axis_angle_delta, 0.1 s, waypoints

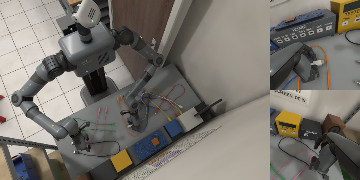R 485 -282 137, 2 26 -97, 91 -41 -9, 13, tips 17 26 108, 26 67 109, 6 44 75, -13 40 67. L 521 28 0, -1 -34 -94, -98 -20 8, 3, tips 17 -32 108, 25 -58 110, 6 -44 68, -13 -40 60. Base. Camera 674 -149 1342, -26 25 -93, 53 84 7

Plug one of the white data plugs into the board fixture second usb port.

right position: 0.0 0.0 0.0; rotation: -0.83 0.52 -0.21 0.6; thumb: 0.0 0.0 0.0; index: 0.0 0.0 0.0; middle: 0.0 0.0 0.0; ring: 0.0 0.0 0.0
left position: 0.2 -0.1 1.7; gripper: 0.0; thumb: 0.5 -2.7 -1.7; index: -0.2 2.5 -2.0; middle: 0.0 0.0 -0.3; ring: 0.0 0.0 -0.1
base: 0.0 0.0 0.0
